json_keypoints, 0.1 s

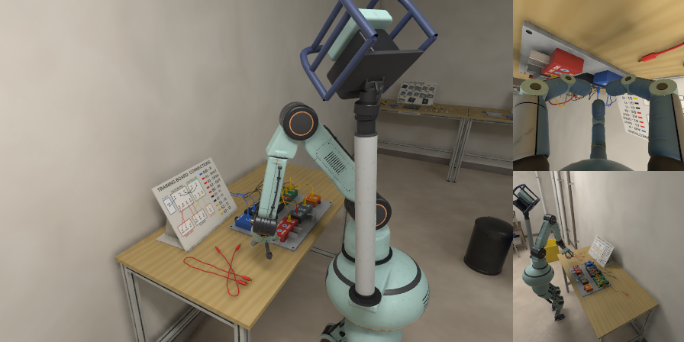R 346 50 921, 40 -60 -69, 91 32 24, 22, tips 0 -19 132, 16 9 132, -16 9 132. Base. Camera -208 976 1661, 49 -78 -39, -85 -53 0
{"arm": {"points": [298.4, 122.6, 1003.8, 326.8, 43.3, 915.8, 365.0, 56.8, 925.8], "thumb": [0.0, -19.3, 132.1], "index": [16.2, 9.4, 131.8], "middle": [-16.1, 9.3, 131.7]}, "base": [0.0, 0.0, 0.000]}

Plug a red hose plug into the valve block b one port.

{"arm": {"points": [316.3, 127.2, 1006.1, 341.0, 45.5, 919.4, 376.8, 64.0, 921.5], "thumb": [0.0, -17.7, 131.7], "index": [14.3, 8.1, 130.9], "middle": [-14.2, 8.0, 130.7]}, "base": [0.0, 0.2, 0.000]}
